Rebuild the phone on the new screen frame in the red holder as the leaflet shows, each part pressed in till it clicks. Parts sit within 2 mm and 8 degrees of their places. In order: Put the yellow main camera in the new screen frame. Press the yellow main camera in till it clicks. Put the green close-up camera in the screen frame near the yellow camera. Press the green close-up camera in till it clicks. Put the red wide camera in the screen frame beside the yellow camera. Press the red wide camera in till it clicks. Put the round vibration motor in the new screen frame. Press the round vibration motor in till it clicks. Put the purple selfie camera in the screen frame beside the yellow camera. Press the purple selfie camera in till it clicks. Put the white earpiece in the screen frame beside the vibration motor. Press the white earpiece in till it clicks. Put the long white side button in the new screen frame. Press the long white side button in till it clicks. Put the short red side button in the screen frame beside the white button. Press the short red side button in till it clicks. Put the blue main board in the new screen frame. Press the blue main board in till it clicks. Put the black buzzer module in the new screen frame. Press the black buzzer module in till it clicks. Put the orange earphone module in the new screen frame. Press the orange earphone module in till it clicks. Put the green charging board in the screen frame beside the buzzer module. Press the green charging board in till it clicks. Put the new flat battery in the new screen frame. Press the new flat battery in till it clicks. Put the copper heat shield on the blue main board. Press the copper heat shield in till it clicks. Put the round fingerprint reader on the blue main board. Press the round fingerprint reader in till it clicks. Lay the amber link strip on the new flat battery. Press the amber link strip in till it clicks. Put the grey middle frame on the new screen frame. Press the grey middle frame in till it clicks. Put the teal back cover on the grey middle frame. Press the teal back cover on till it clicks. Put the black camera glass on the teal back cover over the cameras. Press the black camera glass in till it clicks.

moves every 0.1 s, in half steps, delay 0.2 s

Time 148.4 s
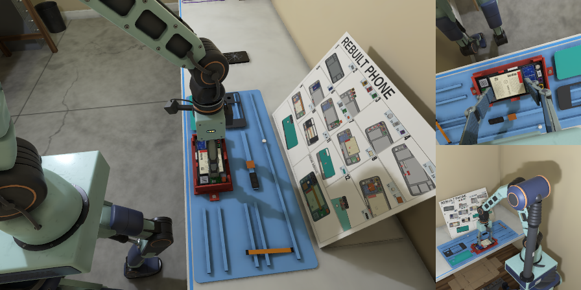C551 R491634349500600500488500599082e433502322

R500498500500500500500
R500500500
hold
R498500500500500500460
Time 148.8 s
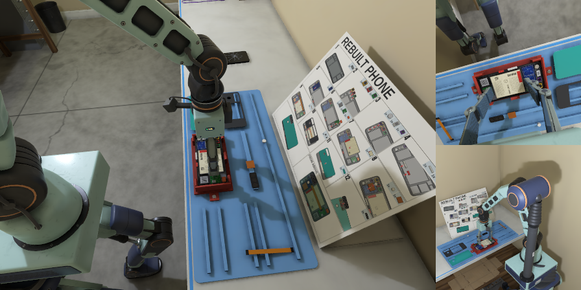C551 R491632349501600500488501599082e432502321

R498500500500500500460
R496500499500500500460
R496500499500500500460
R496500499500500502460
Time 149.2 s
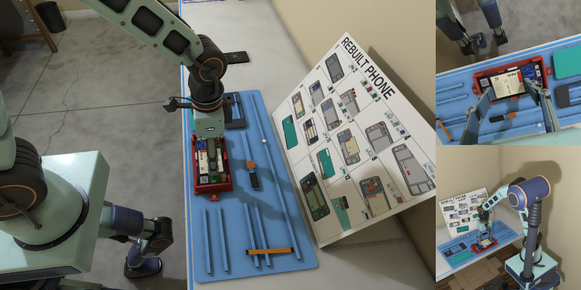C551 R490632349500600500488500599076e432502321

R496500499500500502460
R498504500500500500464
R498514500
R500520500
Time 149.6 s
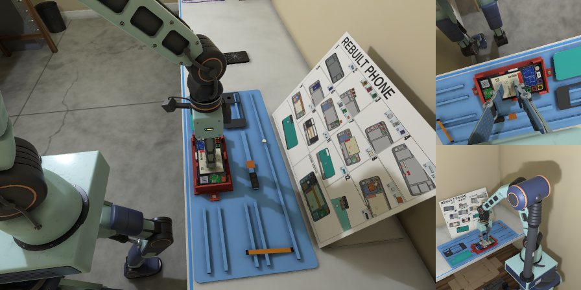C551 R489633349499600500488500599021e432502321

R502520500
R500524500
R500530500
R500534500
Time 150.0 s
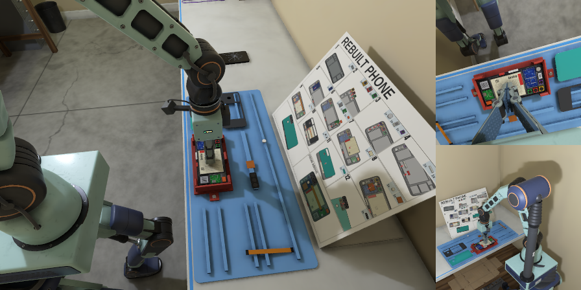C551 R489634349500600500488500599000e433502322

R500540500500500502500
R500542500
hold
R500534500
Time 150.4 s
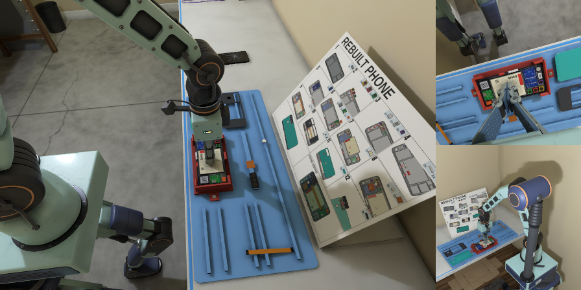C551 R489634348500600500488500599000e434502322

R500518500
R500512500
R500510500
hold
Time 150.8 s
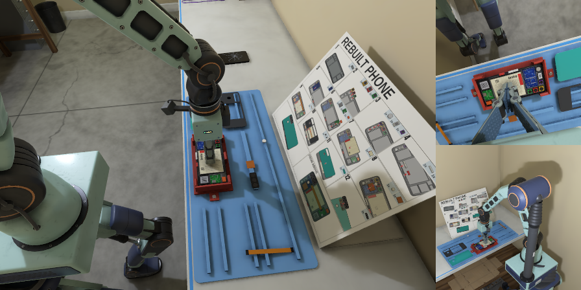C551 R489634349500600500488500599000e433502322

hold
R504498501500506500524
R508486500500516500500
R520480500500536500500
R529482500500554500500
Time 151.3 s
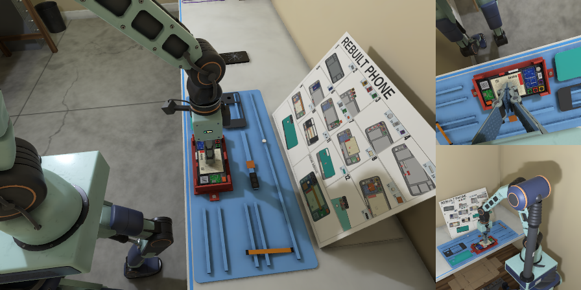C551 R489634349500600500490500599003e433502322

R537490500500564500500
R537494498500564500500
R539496498500566500500
R539498498500566500500
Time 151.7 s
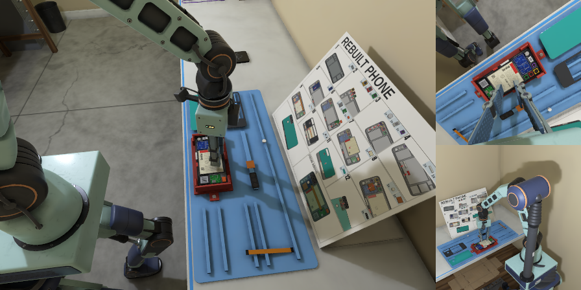C551 R496630348500600500531500595030e435503323

R539502498500566500500
R537504500500564500500
R537504500500564500500
R539506500498566500500
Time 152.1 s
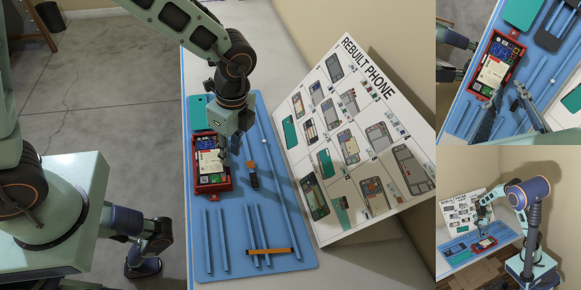C551 R504630348500600500572500569030e439506327

R537510498498564500500
R535514499500560498500
R529518498500542498500
R521518498500522500500
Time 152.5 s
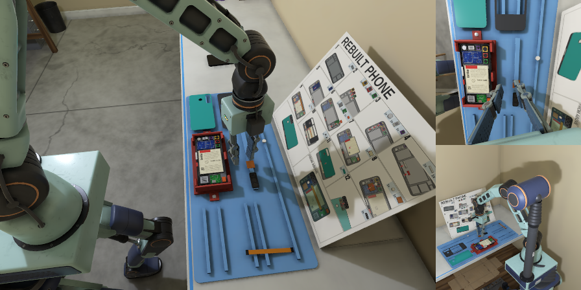C551 R512631348499600499594501533030e443509331

R510514500500510500500
hold
R500500500
hold
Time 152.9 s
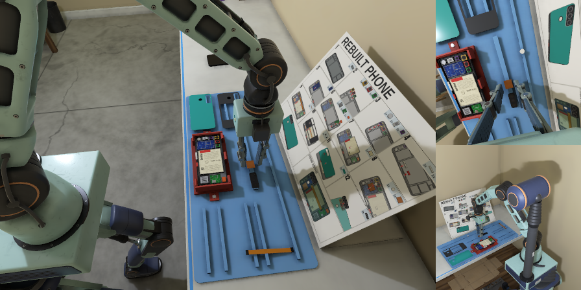C551 R516634347500600500599500512030e447512334

hold
R500504500
R500510500
R500512500
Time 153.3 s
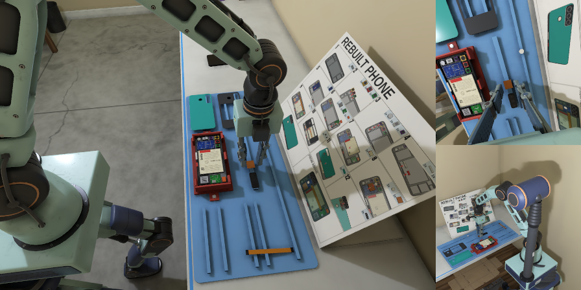C551 R516634347500600500599500512030e447512334

R500512500
R500510500
R500508500
hold
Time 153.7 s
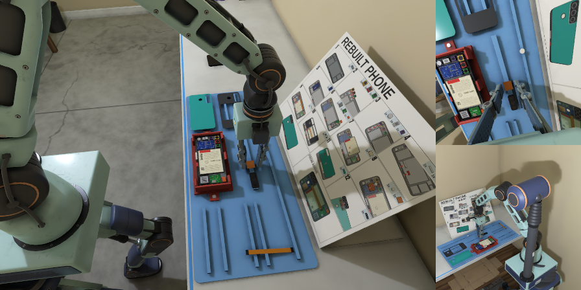C551 R516637347500600500599500512030e448513335

hold
R500500500500500500488
hold
hold
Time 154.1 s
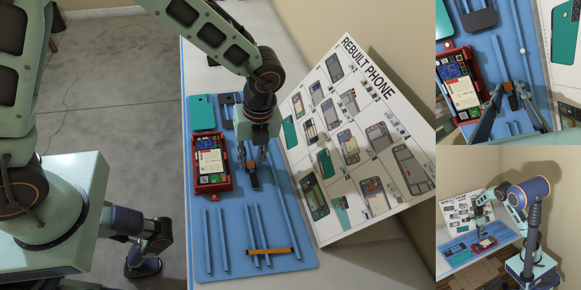C551 R516638347500600500599500512030e449513335

hold
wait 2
R496482501
R487464505
R457454518
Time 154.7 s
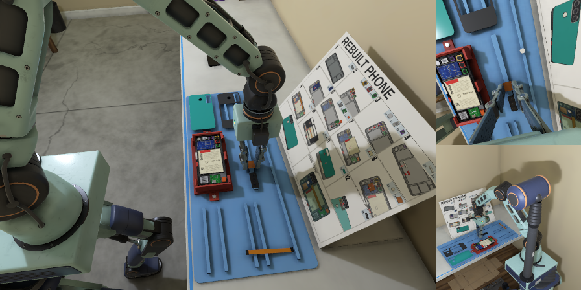C551 R516638347500600500599500512020e449513335

R428460530
R410472539
R406486540
R408500540
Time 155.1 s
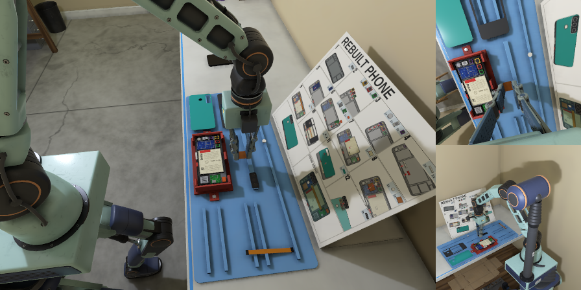C551 R508629351500600500599500512020e439507332

R413508537
R435514529
R457518518
R480512508
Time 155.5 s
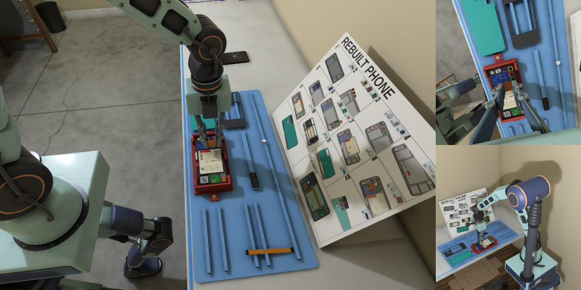C551 R488628360501600500599499512020e428502328

R493504503
hold
hold
R502502500
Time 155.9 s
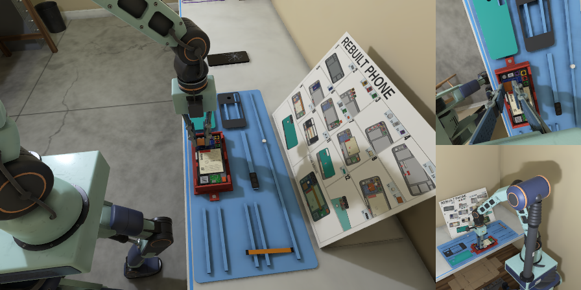C551 R482631362500600500599500512020e426502329

R502506500
R502508500498500498500
R500508500
R500506500
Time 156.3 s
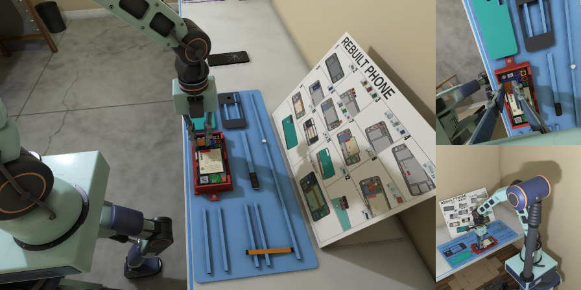C551 R483631362500600500599500512020e426502329

R500506500
hold
R500502500
hold
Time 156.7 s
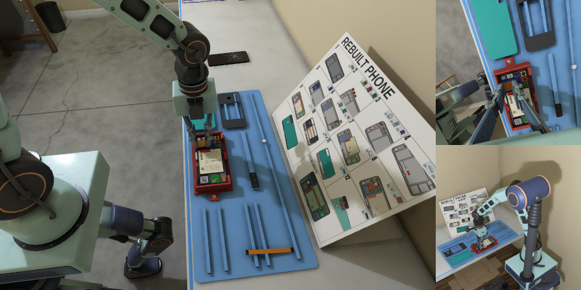C551 R483633362501600499599499512020e427503330

hold
hold
R500500500500500500505
hold
hold
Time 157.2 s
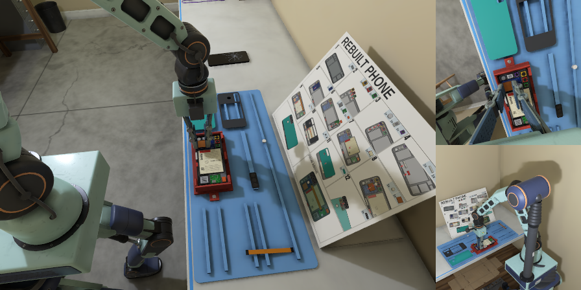C551 R483633362501600499599499512020e427503330

hold
R500496500
R500490502502500500500
R500488502
hold
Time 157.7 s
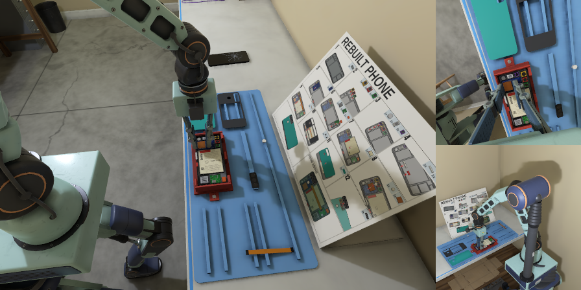C551 R483633362501600500599499512026e427502330

hold
hold
R498500500500500500475
R498502500
R498508502
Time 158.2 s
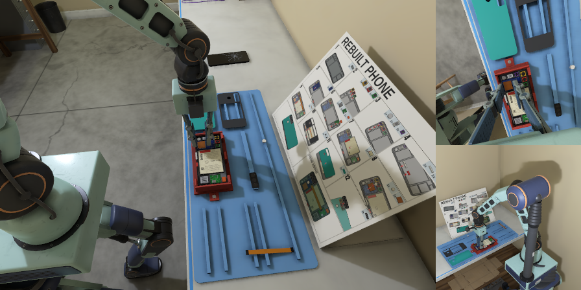C551 R483631363501600500599499512026e426502329

R500514500
R500514500
R500512500
R500512500
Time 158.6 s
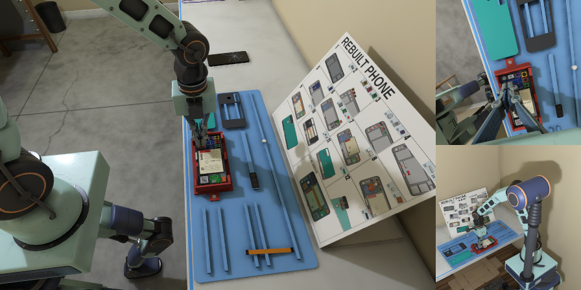C551 R483633363501600500599499512000e427503330

R500516500
R500518500
R500522500
R500524500
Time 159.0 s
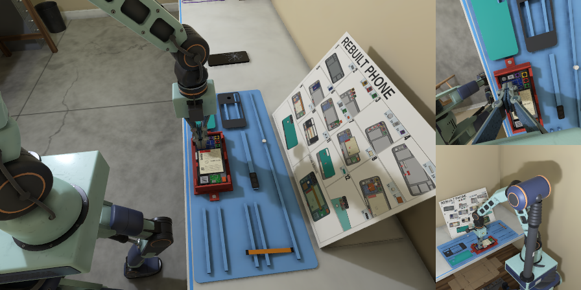C551 R483634363501600501599499512000e427503331

R500528500
hold
R500526500
R500518500
R500508500
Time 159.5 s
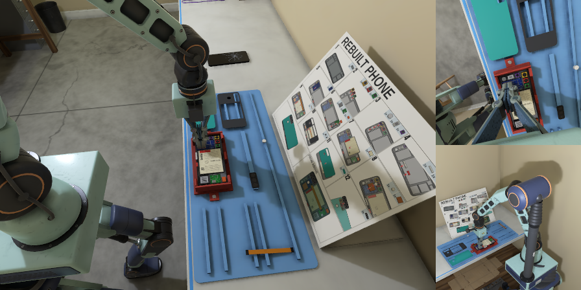C551 R483634363501600501599499512000e428503331

hold
R500506500
hold
hold
R506494501500492500514
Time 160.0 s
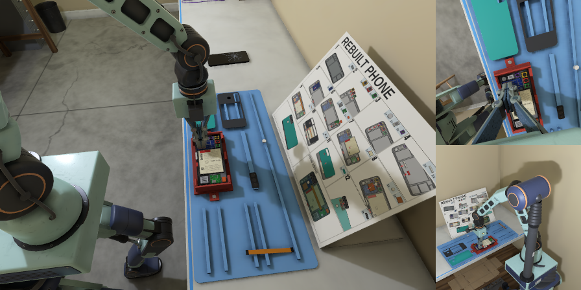C551 R483634363501600500599499512000e427503330

R516482503500482500500
R536476505500462500500
R552478507500444500500
R562486507500436502500
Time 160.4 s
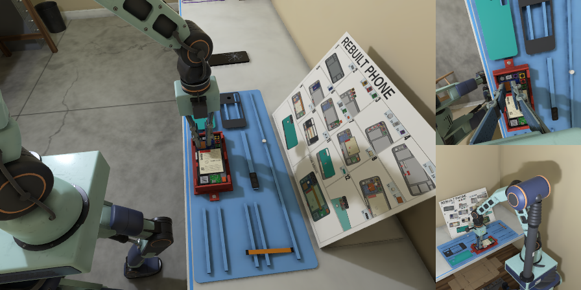C551 R485631363501600500598499521021e427503330

R564492507500434500500
R566496508500432500500
R566500508500434500500
R565502510500434500500
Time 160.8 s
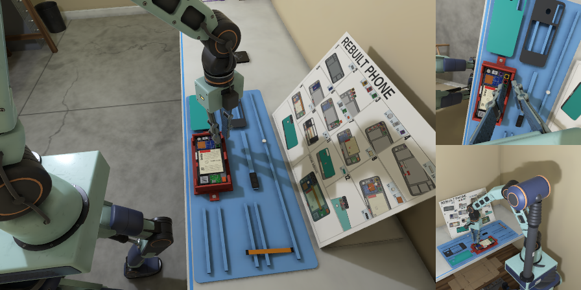C551 R498629364500600500577500564020e434505332

R563502509500434498500
R566504508500432498500
R566508508500434498500
R564512507500434500500
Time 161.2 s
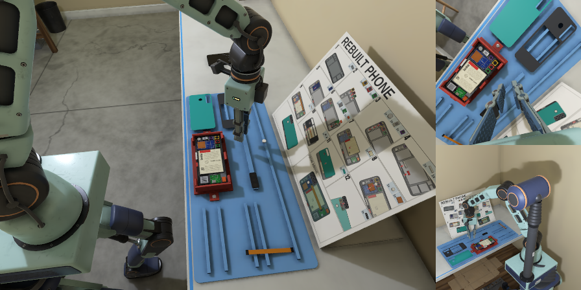C551 R512629366500600499537501593020e445510334

R560514506500440500500e545532507
R550518506502462498500
R536522505502482498500
R518514502
